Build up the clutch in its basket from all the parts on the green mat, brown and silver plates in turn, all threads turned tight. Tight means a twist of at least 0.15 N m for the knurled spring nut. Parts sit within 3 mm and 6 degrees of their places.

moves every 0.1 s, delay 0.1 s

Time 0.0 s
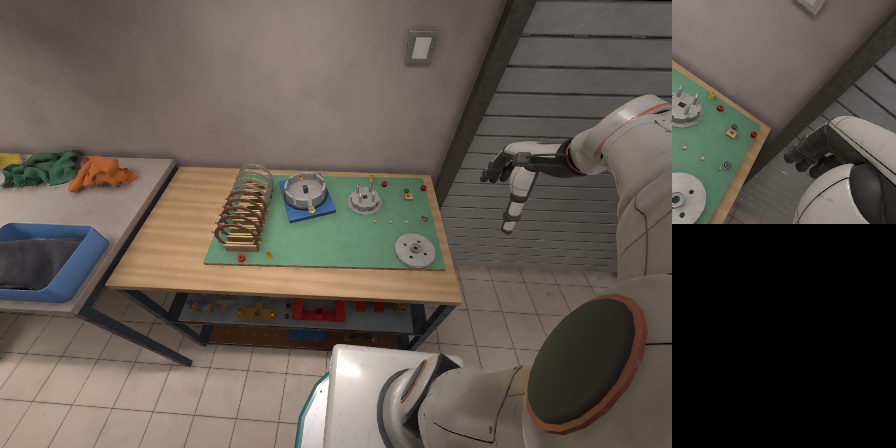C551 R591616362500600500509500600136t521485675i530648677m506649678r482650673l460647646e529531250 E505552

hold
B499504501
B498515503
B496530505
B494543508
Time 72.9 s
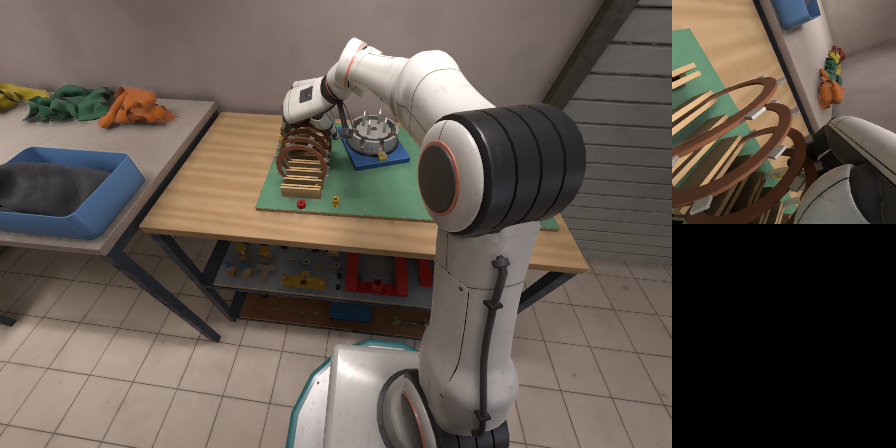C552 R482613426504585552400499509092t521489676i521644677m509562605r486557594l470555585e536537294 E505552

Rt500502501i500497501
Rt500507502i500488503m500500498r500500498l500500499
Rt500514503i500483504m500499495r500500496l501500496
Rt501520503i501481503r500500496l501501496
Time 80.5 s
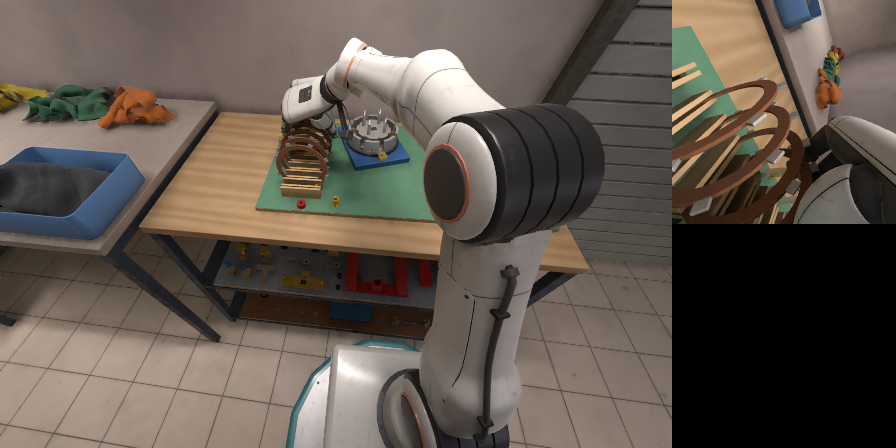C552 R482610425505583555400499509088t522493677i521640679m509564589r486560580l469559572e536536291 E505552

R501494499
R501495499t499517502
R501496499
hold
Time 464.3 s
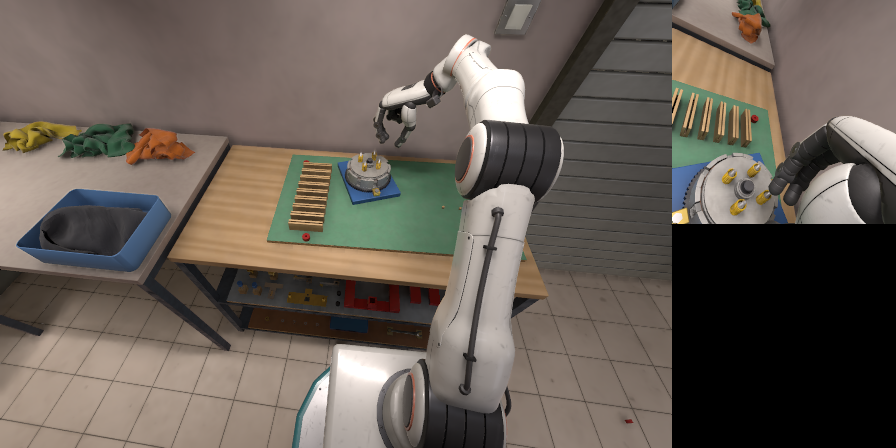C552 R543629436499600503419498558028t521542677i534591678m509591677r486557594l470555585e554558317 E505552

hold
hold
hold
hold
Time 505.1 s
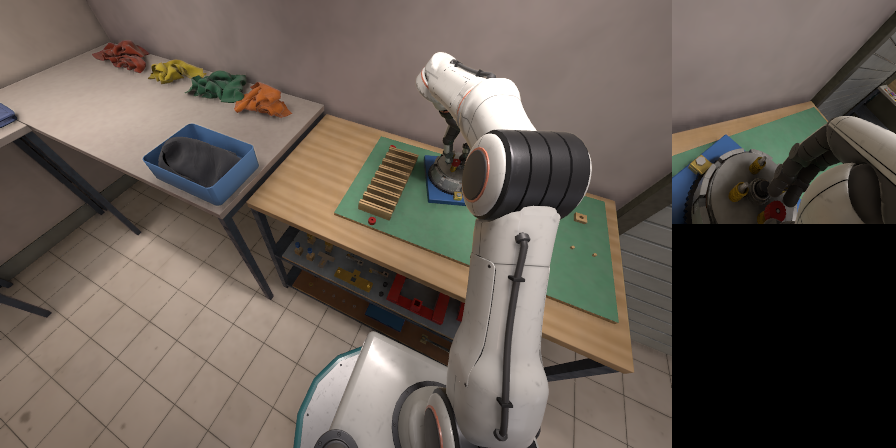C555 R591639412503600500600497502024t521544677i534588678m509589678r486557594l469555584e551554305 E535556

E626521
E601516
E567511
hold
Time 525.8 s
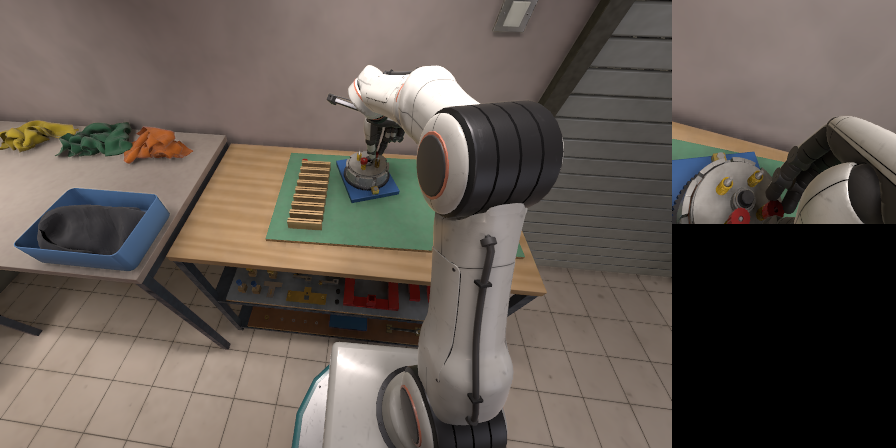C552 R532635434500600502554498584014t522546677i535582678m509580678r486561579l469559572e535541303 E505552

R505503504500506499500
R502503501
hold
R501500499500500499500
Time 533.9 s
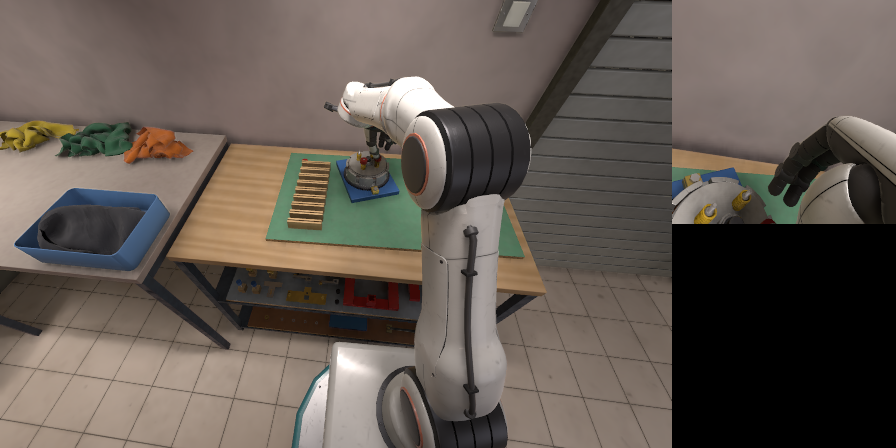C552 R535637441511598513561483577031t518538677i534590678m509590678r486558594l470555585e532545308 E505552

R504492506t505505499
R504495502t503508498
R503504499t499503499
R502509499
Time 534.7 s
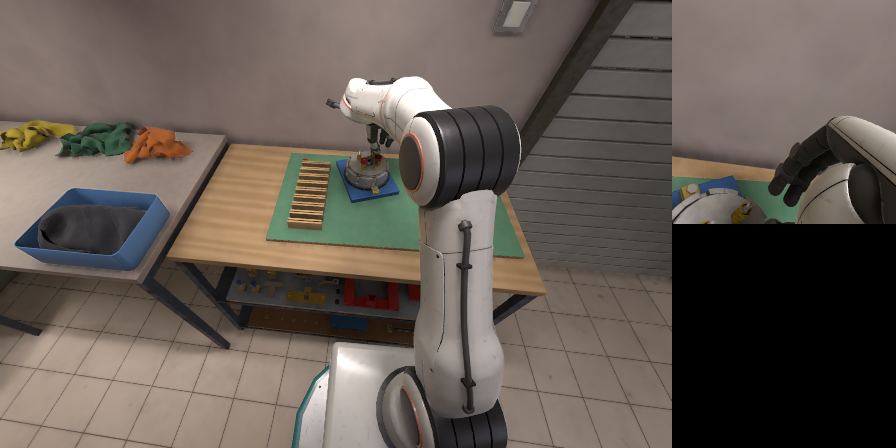C552 R538637444511598514561483577025t521544676i534590678m509590678r486558594l470555585e533546310 E505552

R511502492t499498501
R508500488t498497501
R504500487t498495501
R500500487t498493501
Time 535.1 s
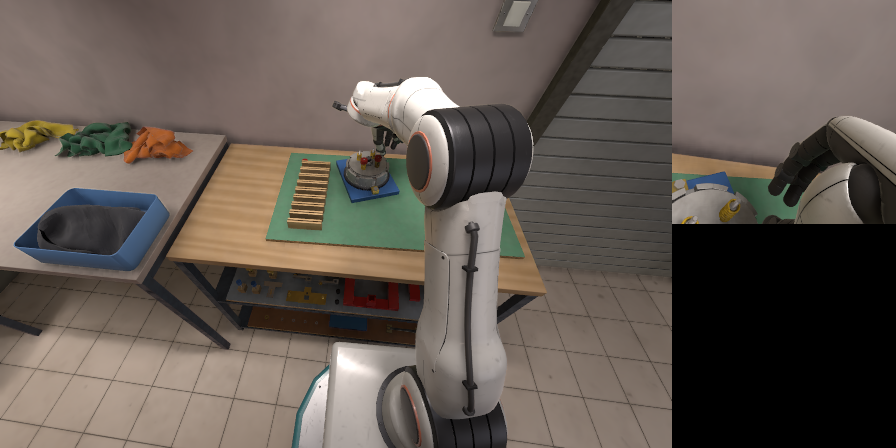C552 R541641439511598514561482577022t523547676i534590678m509590678r486558594l470555585e534547305 E505552

R494500490
R491500493t500493501
R493500496t501494501
hold
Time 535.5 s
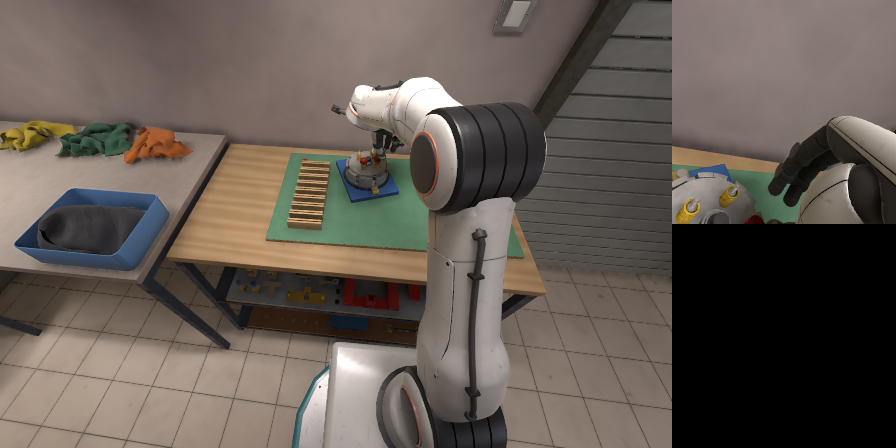C552 R539638438511598514561482577026t519543676i534590678m509590678r486558594l470555585e533542305 E505552

hold
Rt503497501
hold
Rt504498501
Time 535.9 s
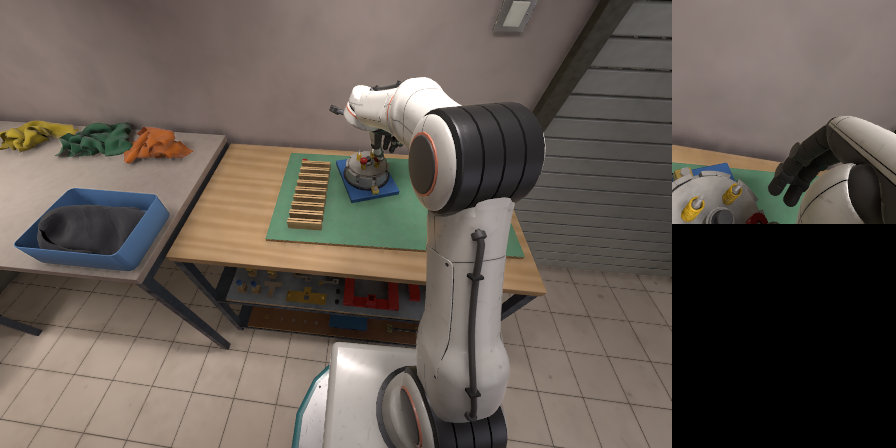C552 R539638438511598514561482577027t519541676i534590678m509590678r486558594l470555585e533543305 E505552

hold
R499500500t504498501
R495500501t504498501
R490500503
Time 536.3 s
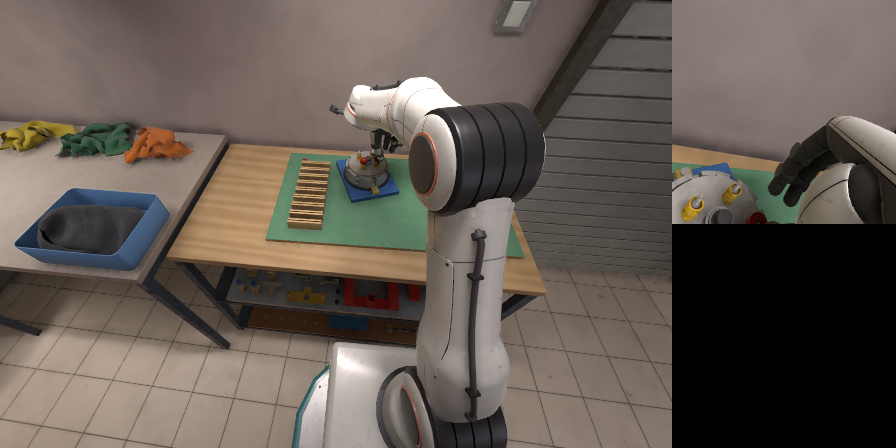C552 R539638438511598514561482577028t520541677i534590678m509590678r486558594l470555585e533543305 E505552

R489501507t505499501
R492501510t505500500
R497497511t505501500
R501492511t505503500
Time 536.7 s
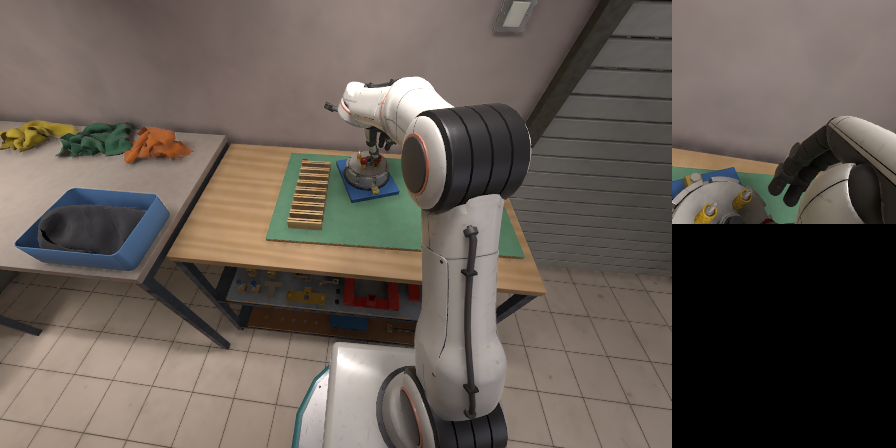C552 R535637441511599513561483577031t520538678i534590678m509590678r486558594l470555585e532545308 E505552

R503492507t504506499
R504496501t500507499
R502506498t497502499
R502511499
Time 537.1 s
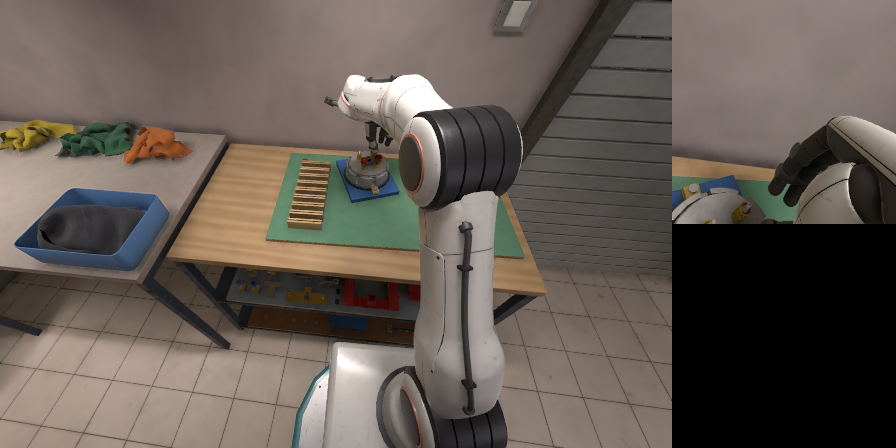C552 R536639441511598513561482577026t525543677i534590678m509590678r486558594l470555585e532548307 E505552

R504509502t497500500
R508507503t499498500
R512506501t499496501
R513505497t500495501
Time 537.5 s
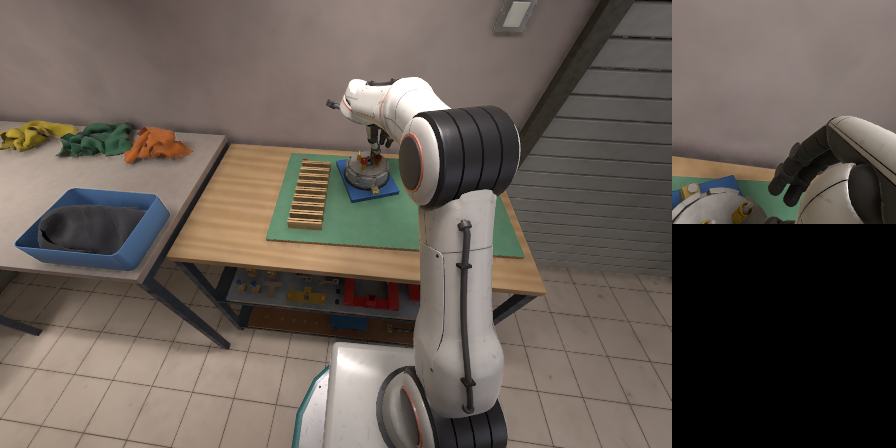C552 R538638444511598513561483577022t522547676i534590678m509590678r486558594l470555585e533546311 E505552

R511501491
R508501487t498494501
R504500486t497492502
R499500487t497490502
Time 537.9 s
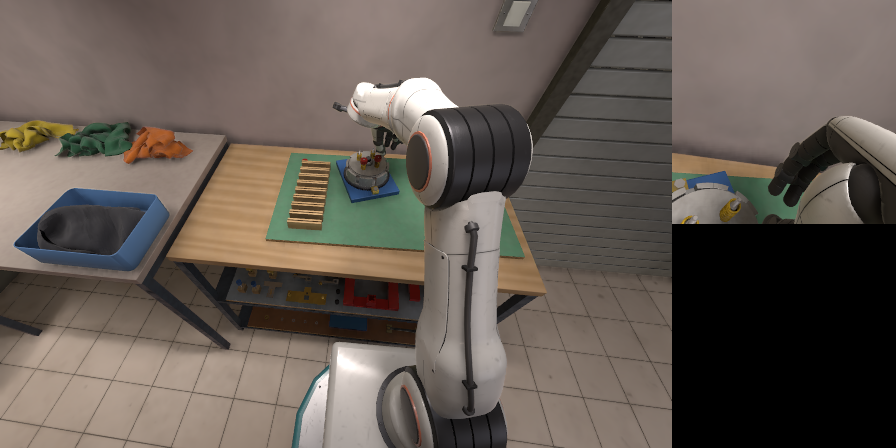C552 R541641439511598514561482577021t523548675i534590678m509590678r486558594l470555585e534547306 E505552

R494501490t499490502
R490501493t500491502
R487501497t502493502
R486501502t504494501
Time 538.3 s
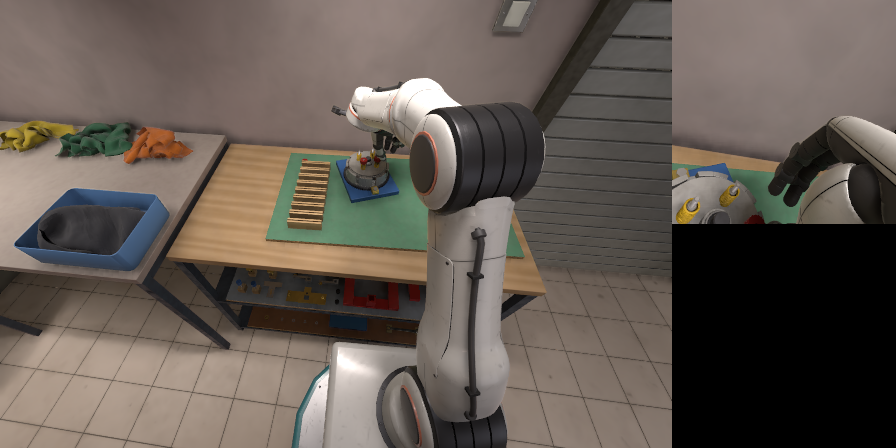C552 R540639438511598514561482577027t517542677i534590678m509590678r486558594l470555585e534543305 E505552

R489501507t506497501
R492500510t508501500
R497494512t509505500
R501489512t508508499
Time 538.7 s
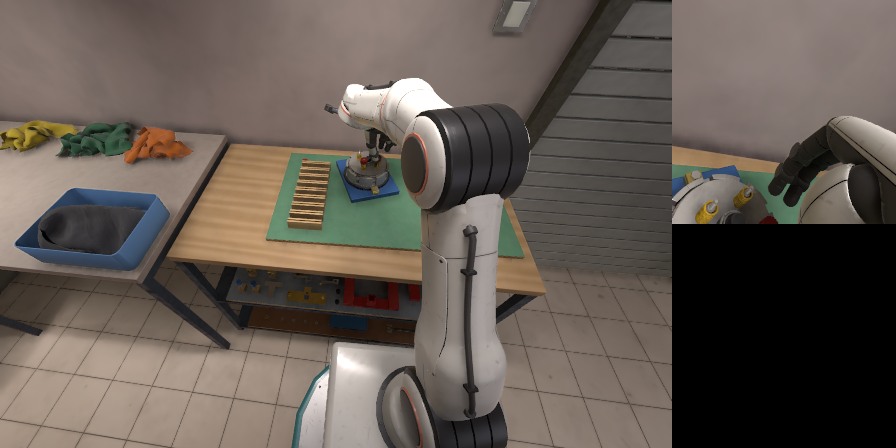C552 R535638441511599513561483577036t519533678i534590678m509590678r486558594l470555585e532545309 E505552

R504490506t504509499
R504496500t499507499
R502507498t497503499
R502515499t497501500
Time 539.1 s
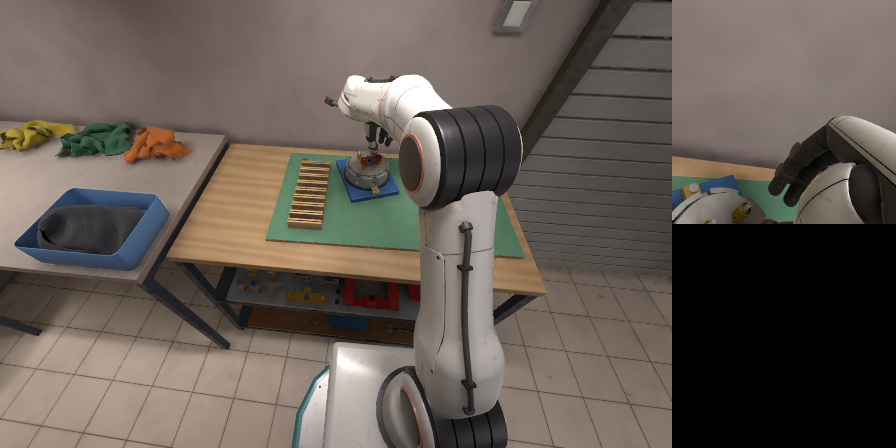C552 R536638441511598513561483577027t525542677i534590678m509590678r486558594l470555585e532548306 E505552

R504512502
R508509503t499497501
R512509501
R514509497t500496501
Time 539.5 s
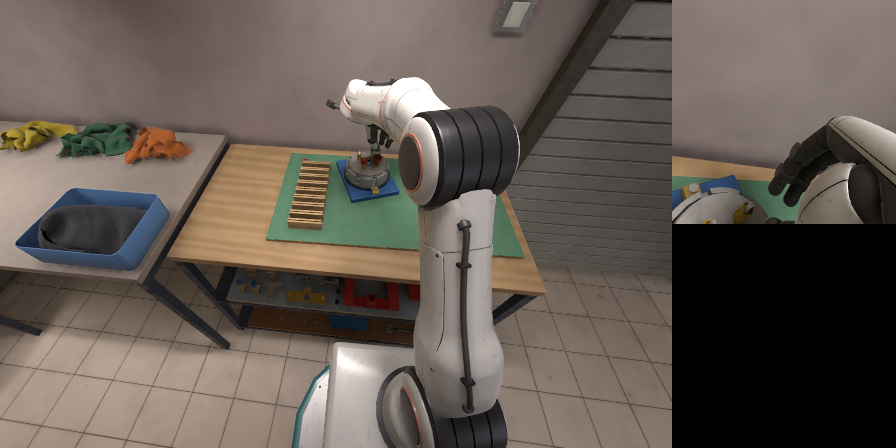C552 R537638444511598514561483577024t521545676i534590678m509590678r486558594l470555585e532546311 E505552

R512505492
R509502487t497493501
R504501485t496491501
R499500486t494488502
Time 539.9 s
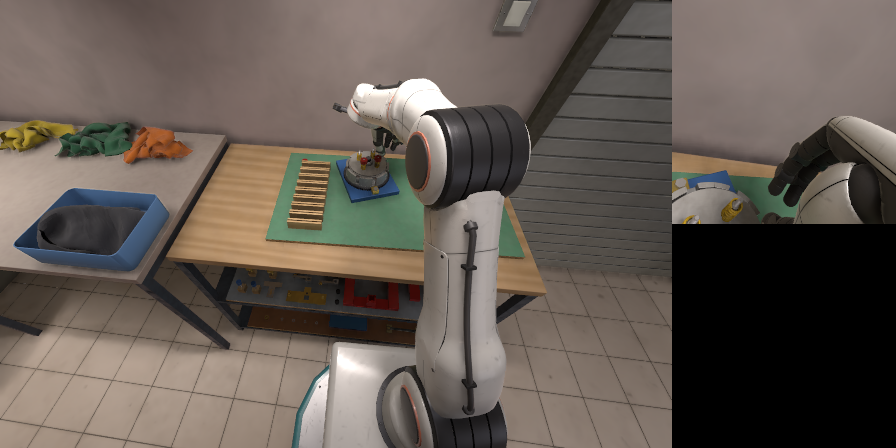C552 R541642440511598514561482577019t525550675i534590678m509590678r486558594l470555585e534548306 E505552

R494499488t493485503
R489499491t496484503
R487500496t500486503
R486501502t503489502
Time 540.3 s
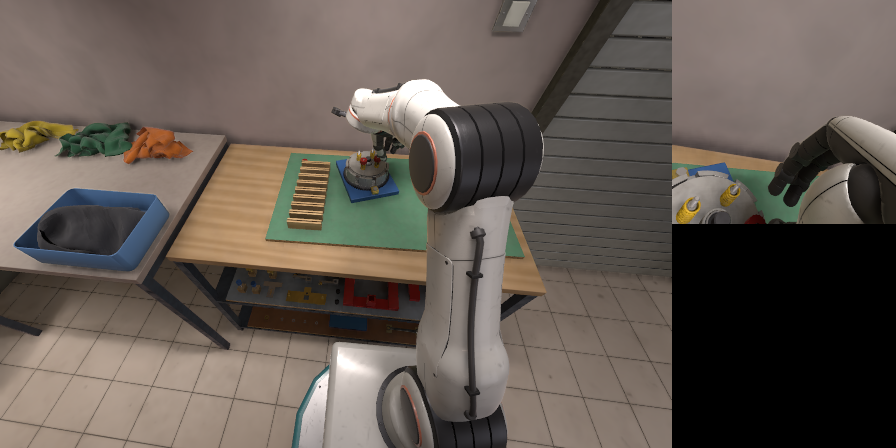C552 R539643435511598514561482577028t515541676i534590678m509590678r486558594l470555585e533546303 E505552

R488500507t506495501
R492497510t507502500
R498489511t507507500
R502483510t505510499
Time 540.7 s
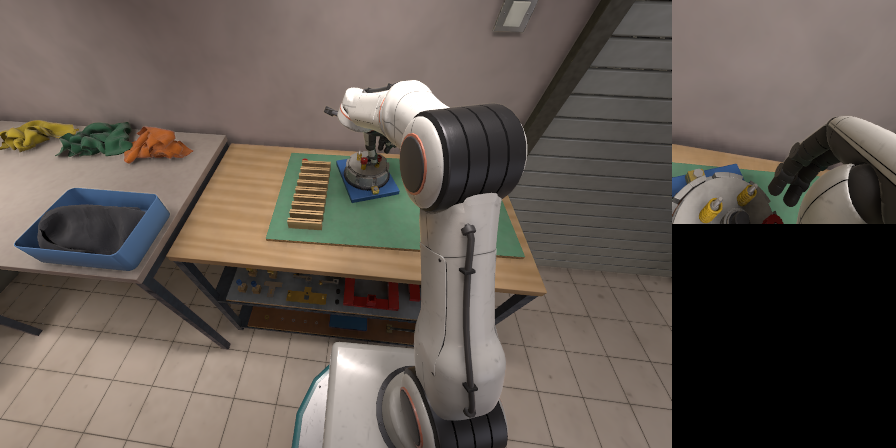C552 R535640441511598513561483577039t520530678i534590678m509590678r486558594l470555585e532545309 E505552

R504485506t502513498
R503494500t500510498
R502499498t498504499
hold
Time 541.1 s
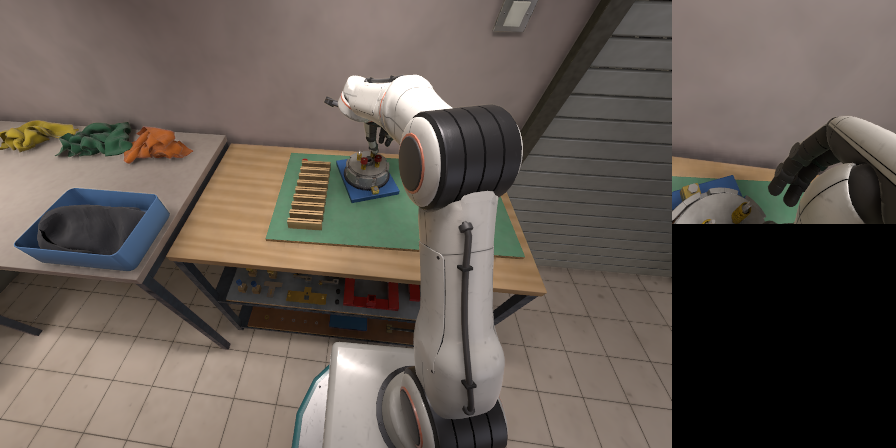C552 R536638441511598513561482577026t523542677i534590678m509590678r486558594l470555585e532548306 E505552

hold
hold
R501499499500495500500i500498500
R501499498499489500500t500504499i499496499m500498499r500500498l501500499
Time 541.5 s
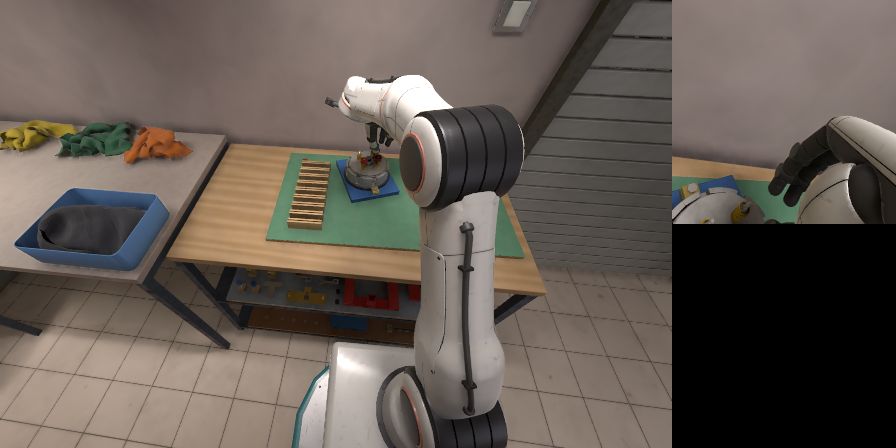C552 R536638441511598514560482578026t522543676i534590678m509590678r486558594l470555585e532548306 E505552

R501499496498480500500t499500500i500498499m501500500r500499500l501500500
R501499495498474500500t500504499i499497499m500498499r500500499l500500499
R501498496498476500500t500508498i499496499m500496499r500500496l500500497
R501498497499481500500t501510498i499495499m499495499l501501496
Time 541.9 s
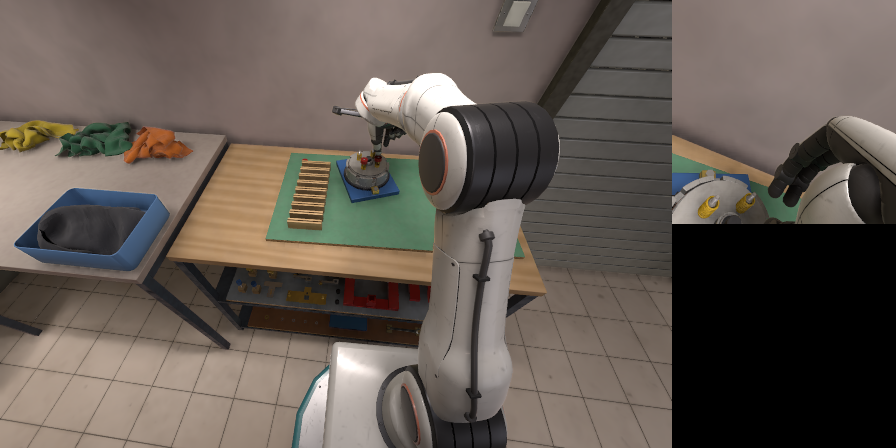C552 R536639439508599513533485593020t522546676i533586677m509588677r486557593l470555584e536545302 E505552

R501499498499484501500t500497501i501503501m500501501r500500502l500500502
R501499497499485501500t499493502r500500503l500500503
R501499497499485500500r500500503
R501499497499485500500r500500501
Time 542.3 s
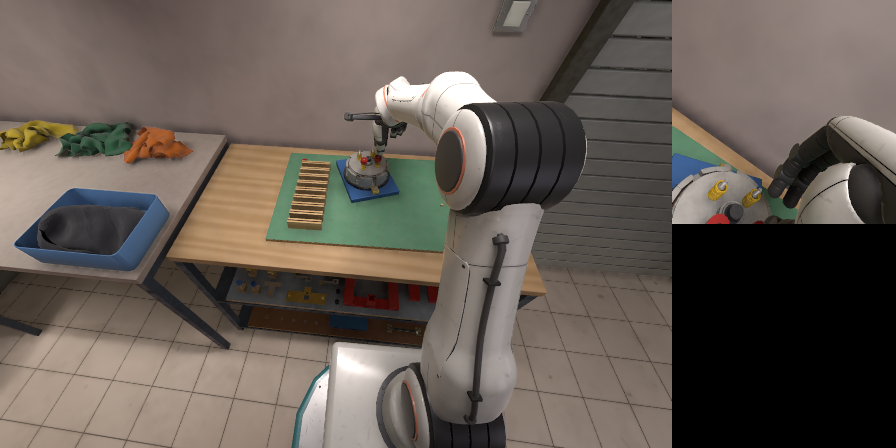C552 R535639438506599513506487599021t521545676i534588678m509588677r486557593l470555584e540543300 E505552

R501499498499485501500i500501500
R501498498499485501500
R500499498499485501500
R500499498499486501500
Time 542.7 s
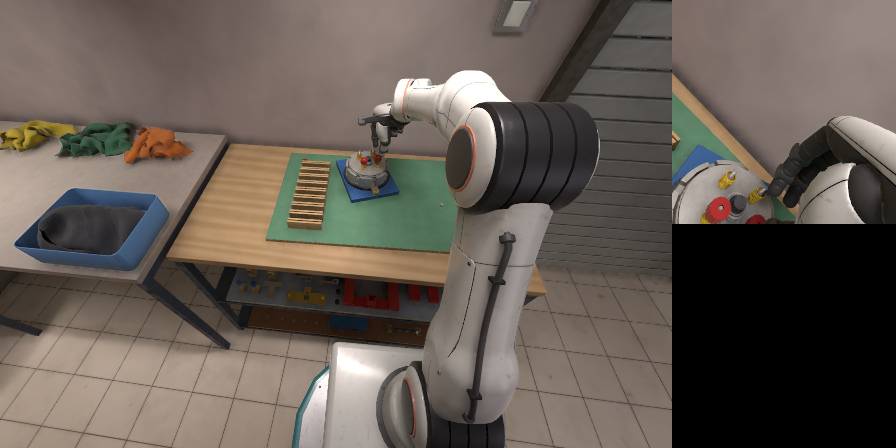C552 R535639438503599512483489598023t521544676i534589678m509588677r486557593l470555584e543544300 E505552

R500499498499485501500
R500499497498482500500
R500499497498478500500
R500499497498476501500
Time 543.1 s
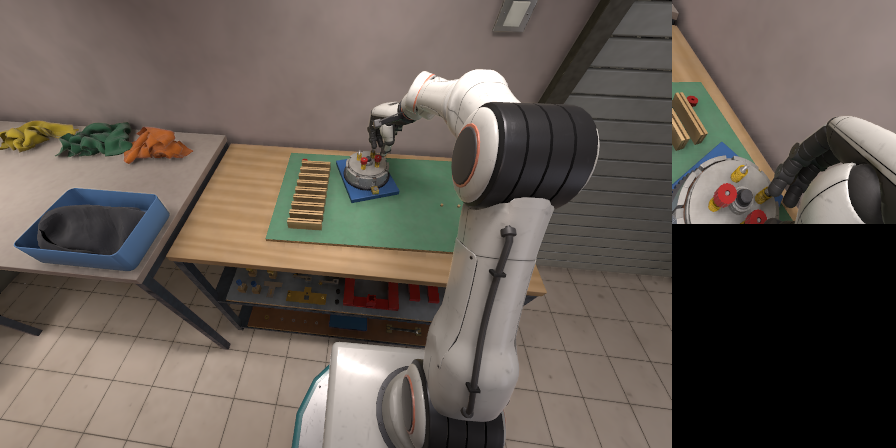C552 R535639437502599510457492590023t521544676i534589678m509588677r486557593l470555584e546546304 E505552

R500499497497474501500
R500499496497469500500
R500500496496465500500
R500500496496465500500
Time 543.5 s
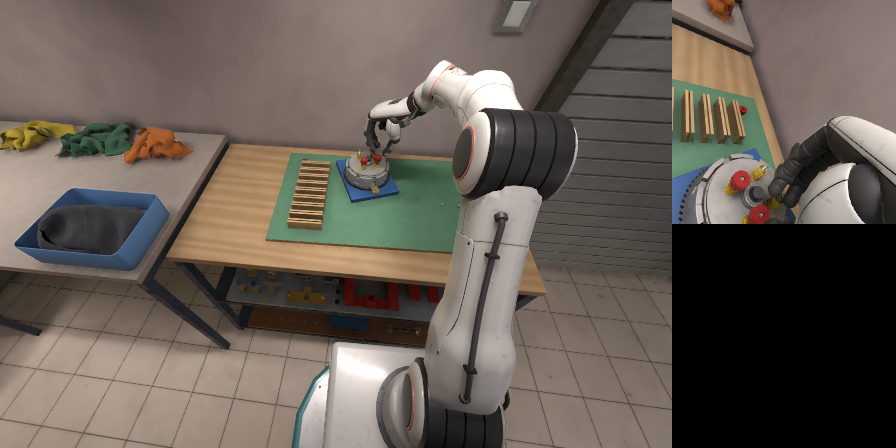C552 R535639436500600507426495567023t521544676i534589678m509588677r486557593l470555584e549551311 E505552

R499500496496468500500
R500500496496476501500
R501501497497485501500
R500500497498492500500
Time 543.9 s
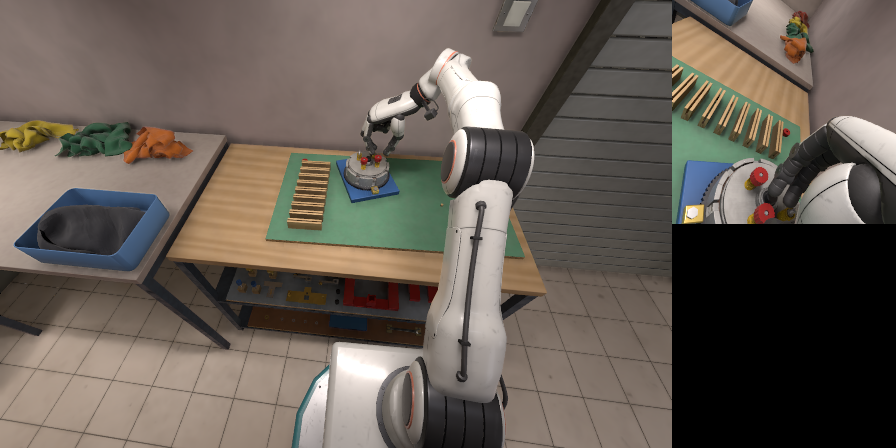C552 R535639434498600502404497528023t521544676i534589678m509588678r486557593l470556584e554568326 E505552

R500499498
hold
hold
R500502499
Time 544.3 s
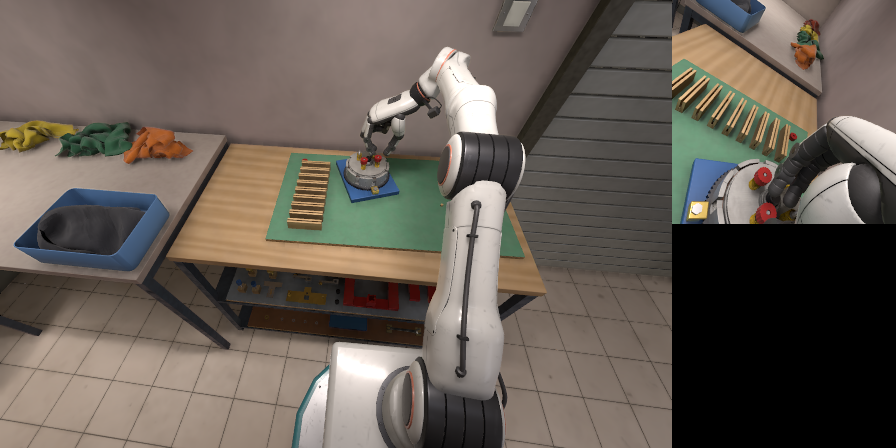C552 R535639434498600501403498526023t521544676i534589678m509588678r486557593l470555584e554569327 E505552

R499504499
R498507499
R498509500499500501500
R499508500
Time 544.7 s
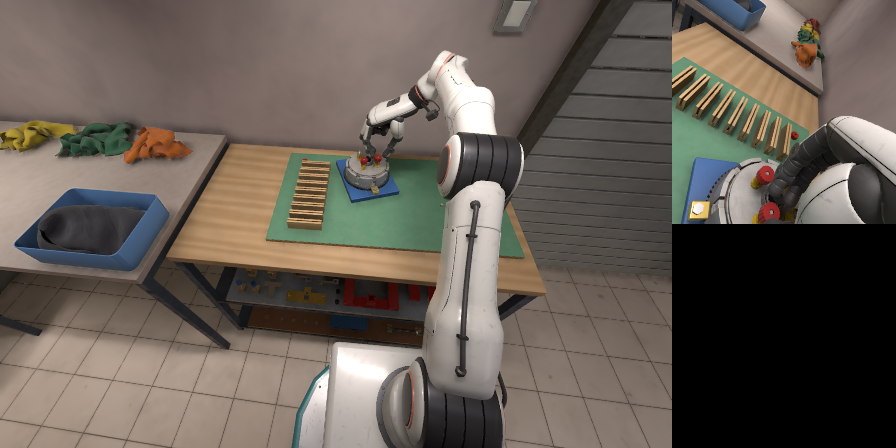C552 R534642434498600501404498526023t521544676i534589678m509588678r486557593l470555584e553569327 E505552

R500506499
hold
hold
hold
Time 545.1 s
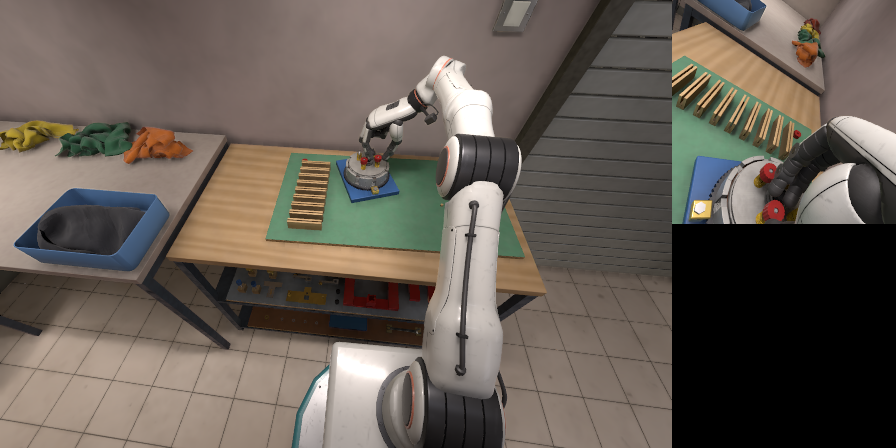C552 R534644434498600500404498526024t521544677i534589678m509588678r486557593l470556584e554571328 E505552

hold
Rt501501500
R499500499
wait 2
Rt500502500
hold
Rt500501500i500498500m500498500
Ri500495500m500496500
Rm500496500
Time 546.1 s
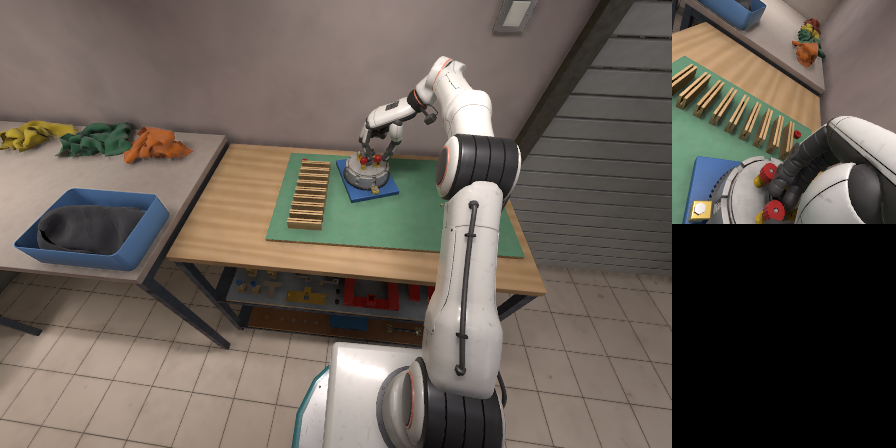C552 R534644434498600500404498526023t521543677i534588678m509587678r486557593l470556584e553571328 E505552

Ri500495500m500496500
Ri500495500m500496500
Ri500499500m500496501
Rm500496500
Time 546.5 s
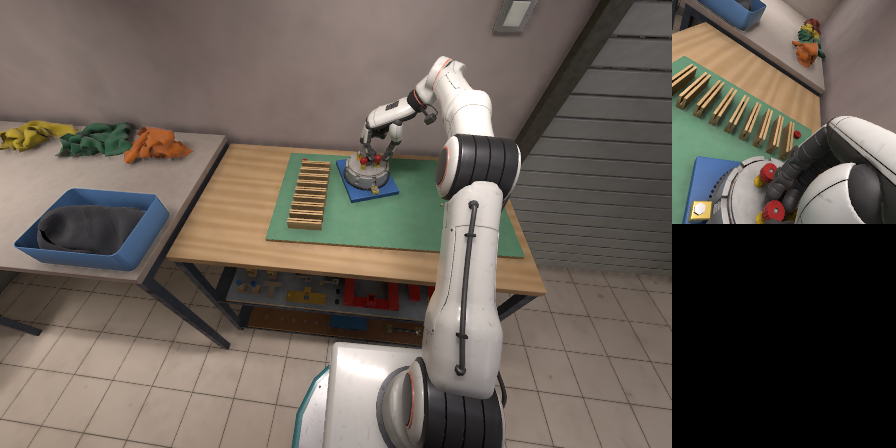C552 R534644434497600500404498526018t521543677i534583679m509582678r486557593l470555584e553571328 E505552

Rt500503500i499498500m500499500
Rt501510498i499494499m500497498r500500499l500500499
Rt501516496i498491497m500495497r500500496l501501496
Rt501516495m500494497
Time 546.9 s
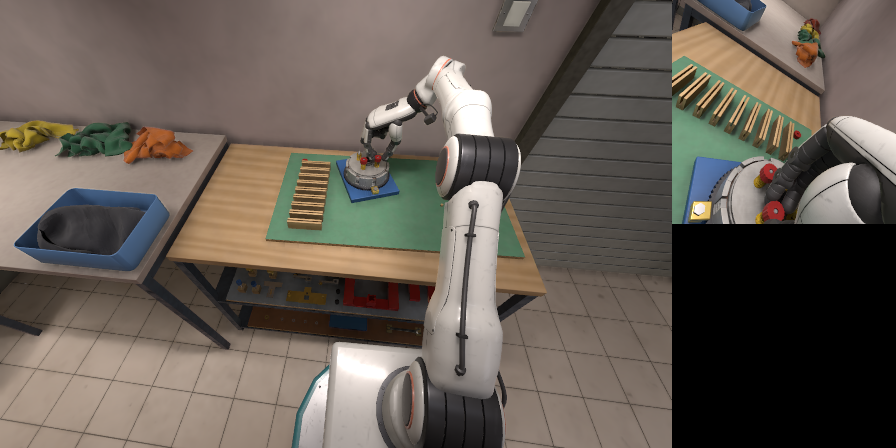C552 R534644434497600500404498526017t521544677i534582679m509580678r486557593l470556584e553571328 E505552

Rt501517495i498490497m499493497r500500496l501501496
Rr500500496l501501497
Rr500500496l501501497
Rt501518495m500493497r500501496l500501497
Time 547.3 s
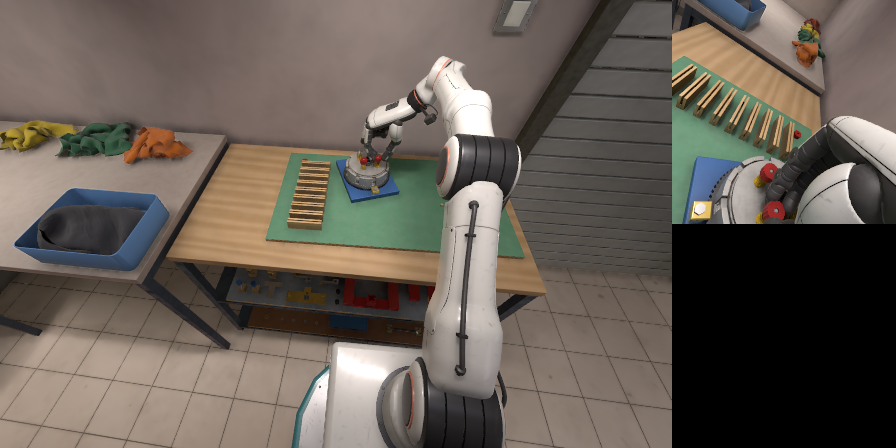C552 R534644434497600500404498526015t521545677i534582679m508580678r486557588l470557579e554571328 E505552

R500499500500501500500r500501496l500500497
R500499499500507500500r499501496l500501497
R500499499501513500500t502519495i498489496r499501496l500501497
R500499499501521500500t502521494m499492496r499501497
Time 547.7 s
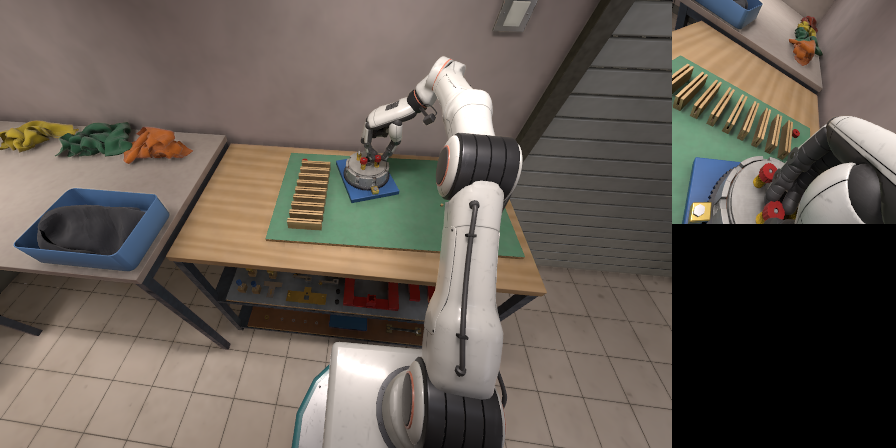C552 R534644434497600500406498533014t520545677i534581679m509579678r486558582l470558574e553566325 E505552

R500499499500527499500t504522494i498489496m499491496r500502498l500501498
R500499499501529499500r500502499
R500499499501530499500r500502499
R500499499501530499500
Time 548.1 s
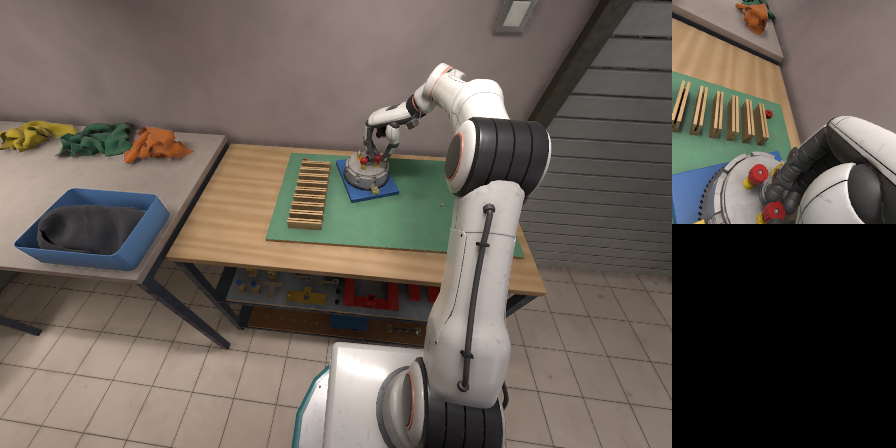C552 R534644434498600500426498568013t518546677i535580678m508580678r486560580l469560572e550554314 E505552

R500499499501530499500
R500499499501527499500t507522494i497489496
R500499499501525499500
R500499499501523499500
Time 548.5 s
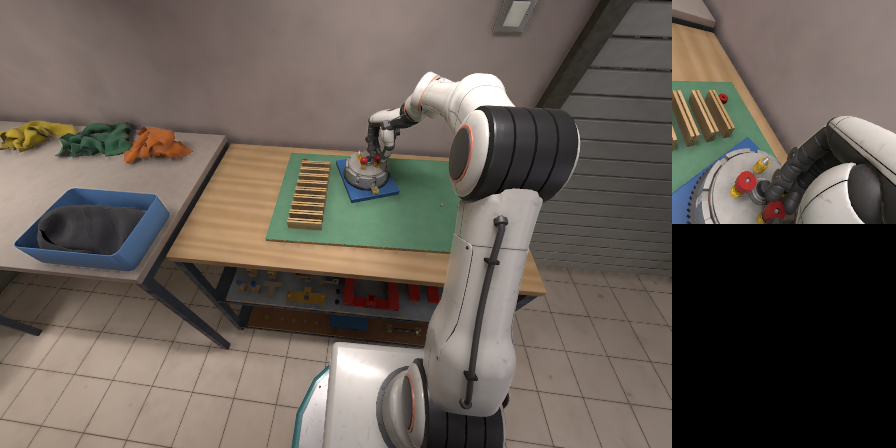C552 R534641437498600501462498592013t518546677i535580678m508580678r486561579l469560572e545544308 E505552

R499499499501520499500
R499499499500519499500
R499499499500519499500t509522494
R499499499500519498500
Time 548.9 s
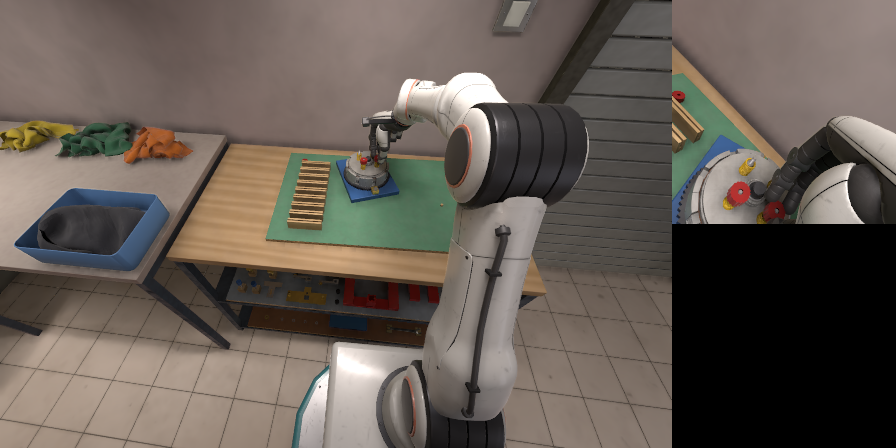C552 R534641436499600502489498599013t518546677i534580678m508580678r486561579l469560572e543542305 E505552

R499499499500519498500
R499499499500521499500
R499499499500523499500
R499499499500524499500
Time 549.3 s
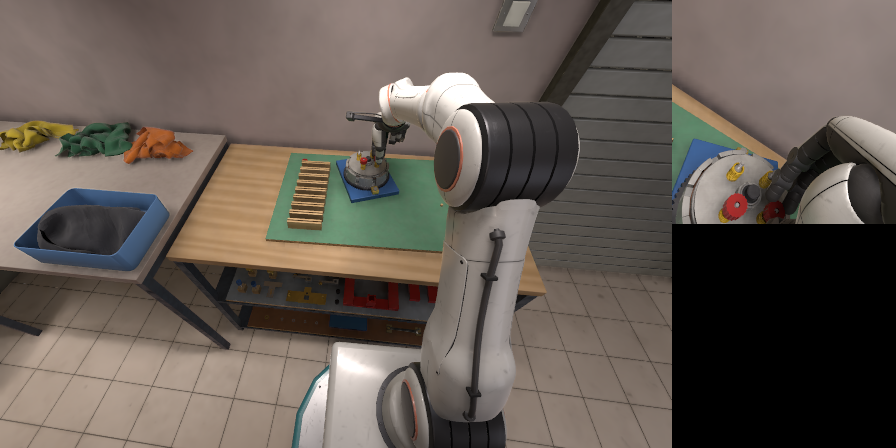C552 R534644434499600502523498597013t518546677i534581678m508580678r486561579l469560572e538545302 E505552

R499499500500521499500t510521493i497488495
R499499500500517498500
R499499500500510498500
hold
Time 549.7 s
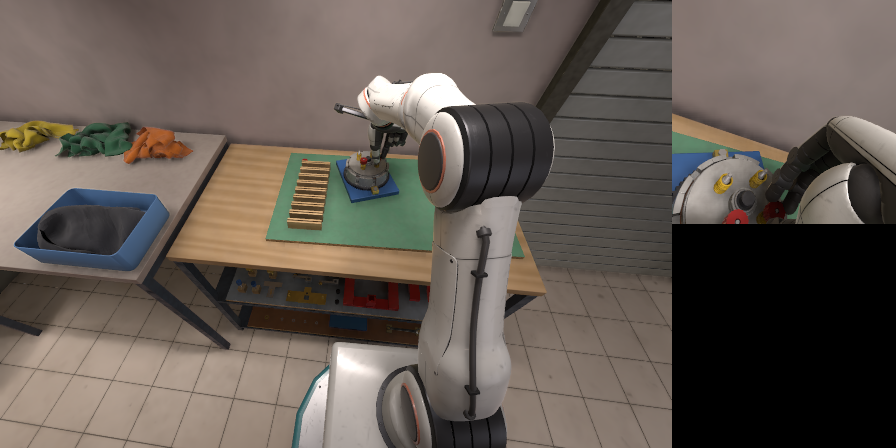C552 R534641436501600502549498587013t518546676i534580678m508580678r486561579l469560572e535543306 E505552

hold
R499498500500505500500
R499498500500510500500t511522494i497488496
R499498500500515500500
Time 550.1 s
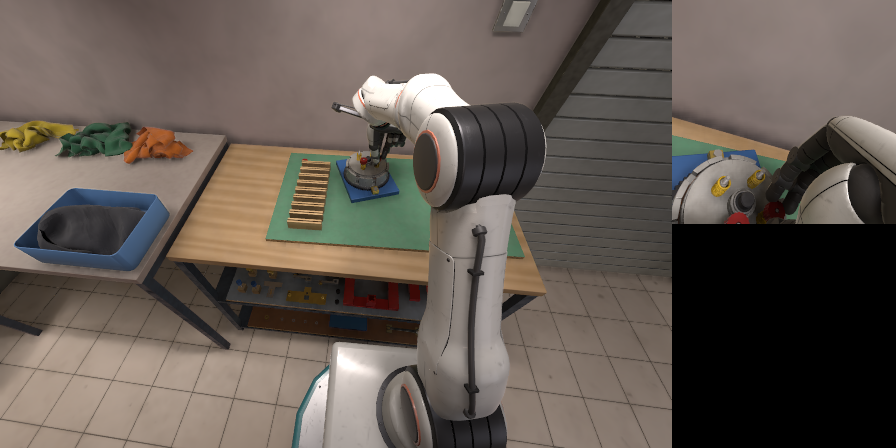C552 R534641436501600502554498584013t519546676i534581678m508580678r486561579l469560572e534544307 E505552

R499499500500519500500
R499499500500521499500
R498499500499521499500
R498499500499520499500
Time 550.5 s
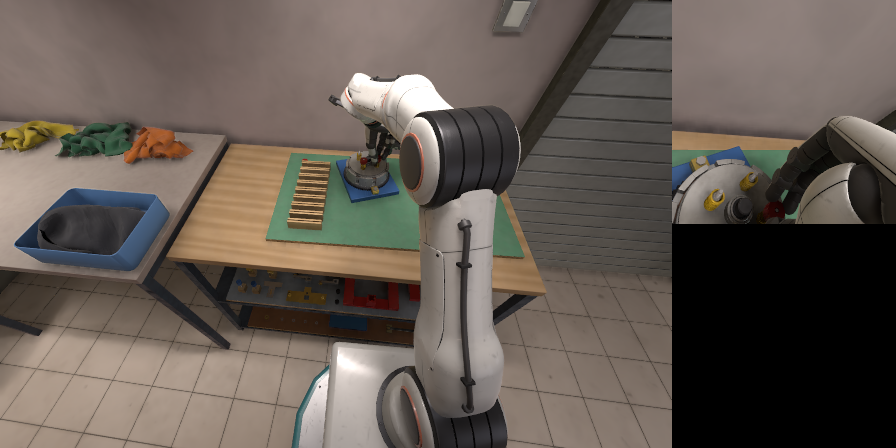C552 R534641436502600502575498566013t519546677i535581678m508580678r486561579l469560572e531548313 E505552

R499499500500521500500t512521493i496487495m500490495
R499499500500521500500
R499499500499520499500
R498499500499516499500
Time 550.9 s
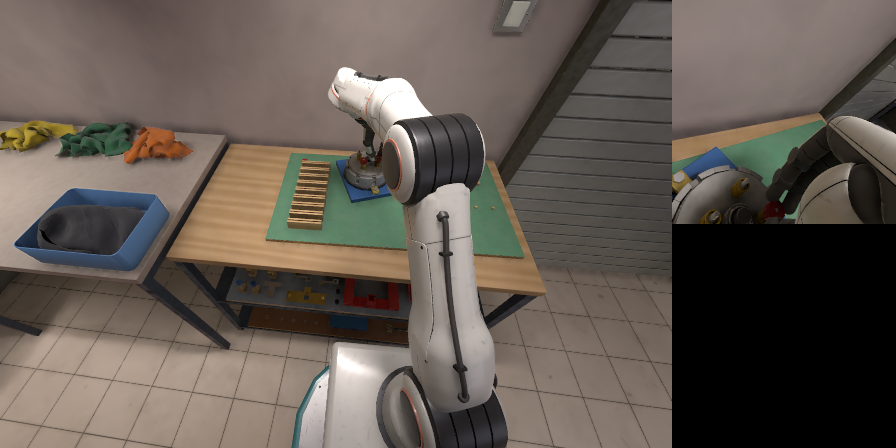C552 R534641436502600501592498540013t520546677i534581678m508580678r486561579l469560572e528555320 E505552

R498499501500512500500
R499499501500507500500
hold
hold
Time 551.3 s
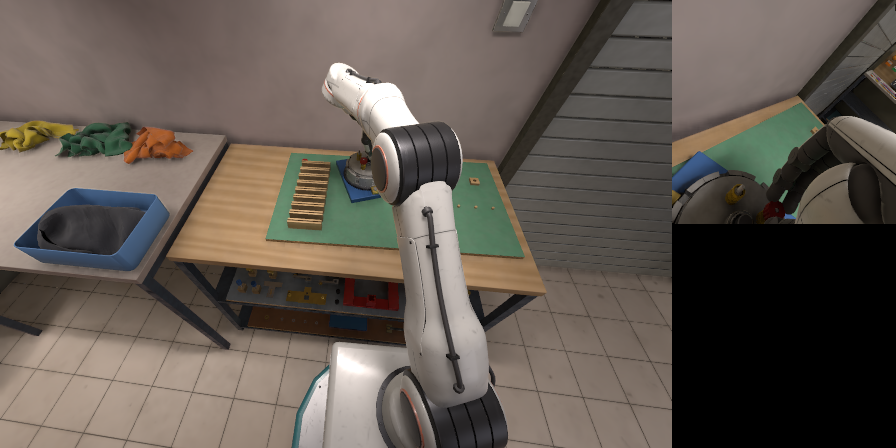C552 R534641436503600501597497526014t520546677i533581678m508580678r486561579l469560572e526559323 E505552

Rt508516496i498490497m500492497
Rt503505499i499496499m500497499
R499499500t500499500i500501500m500501500
Rt500499500i500501500
Rt501498500i500502500m500501500
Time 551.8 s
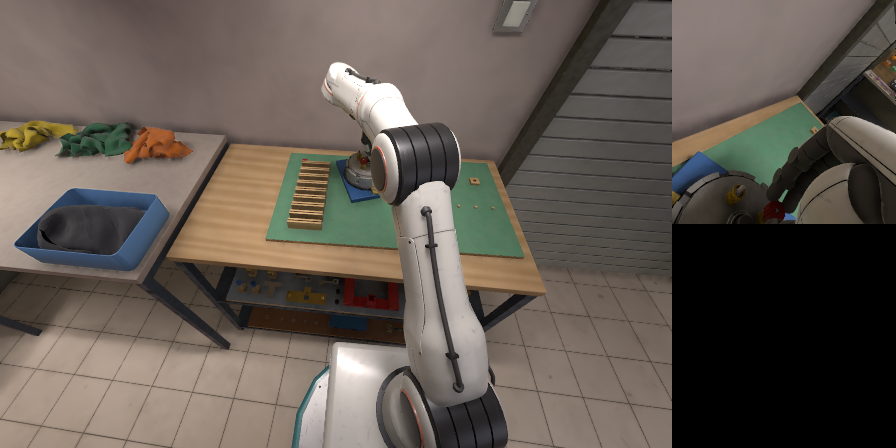C552 R534641436503600501597497526017t520544677i534583679m508582678r486561579l469560572e526559323 E505552

Rt501498500i500502500m500502500
Rt501496499i499504499m500503499
Rt500498500m500503499
Rt500501500i500502500m500502499
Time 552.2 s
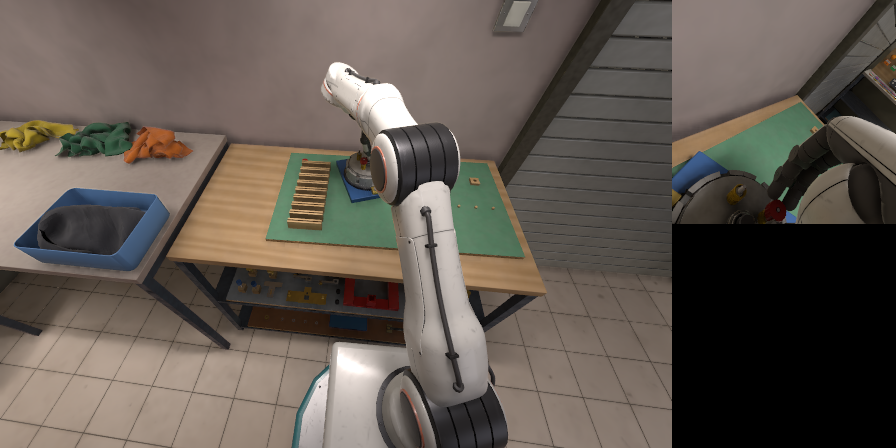C552 R534644434503600500597497525024t520541676i533587678m508586678r486561579l469560572e526562321 E505552

hold
Rr500500501l500500501
Rt500501500i500502500m500502501r500496504l500499502
Ri500501500r500497509l500497508
Rt501501500r500499506l501498505
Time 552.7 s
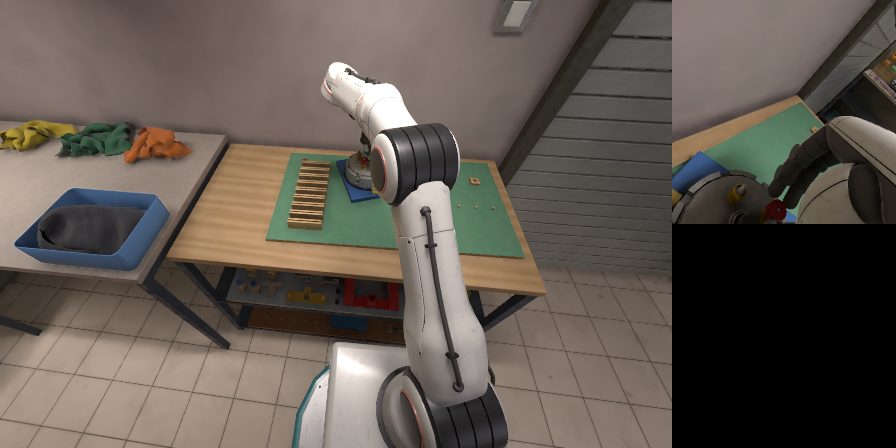C552 R534644434503600500597497525024t521543677i533589678m508587678r486558582l469559574e526562321 E505552

Rr500500504l501498507
Rr500500503l501499506
Rl501498504
Rr500500503l501500502
